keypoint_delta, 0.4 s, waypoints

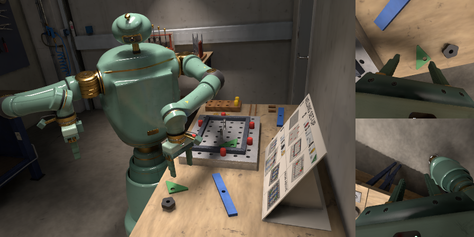R -429 503 870, 0 100 -1, -40 1 92, 50. L -47 588 836, 3 100 0, -71 2 -71, 76. Base. Camera 674, -4 42 91, 99 10 0

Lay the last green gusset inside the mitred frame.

R500500500500500500500500500 L476518477512499489479502515 B500500500
